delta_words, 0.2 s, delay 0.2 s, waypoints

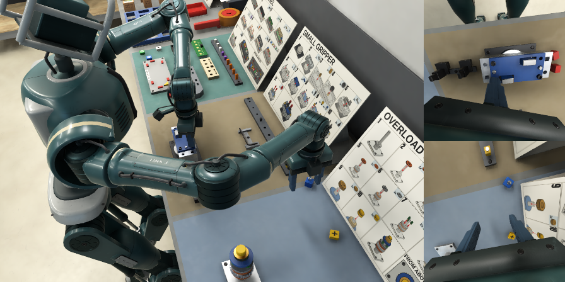R 197 829 681, 0 100 -1, 97 0 26, 63. L -125 845 879, 0 100 0, 7 0 100, 0. Base. Camera 938, -5 69 72, 100 7 0

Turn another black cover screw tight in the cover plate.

R down 1 tipaway 1 L right 1 down 4 near 1 cw 57 open 1 B500500500
